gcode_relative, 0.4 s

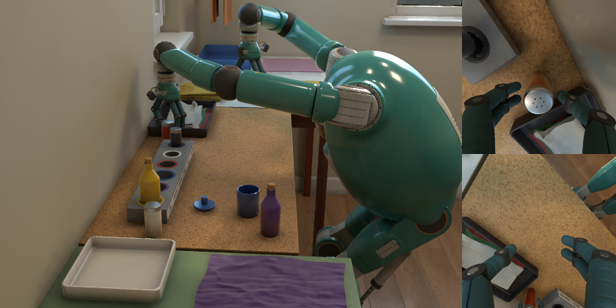R 412 -195 156, 0 0 -100, -75 66 0, 71, tips 0 -45 146, 12 43 147, -12 43 147. L 646 -5 60, 1 0 -100, 86 -51 1, 57, tips 0 38 145, 12 -36 146, -12 -36 146. Base. Camera 189 1698 663, 14 -92 -37, -99 -15 0

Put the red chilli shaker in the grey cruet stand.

T1 G91 G1 X0.0 Y0.0 Z0.0 A0.0 B0.0 C0.0 S71.2
T2 G91 G1 X0.0 Y0.0 Z0.0 A0.0 B0.0 C0.0 S46.4
T2 M100 (thumb) 0.0 -5.4 0.0
T2 M100 (index) 0.0 5.0 0.1
T2 M100 (middle) 0.0 5.7 0.0
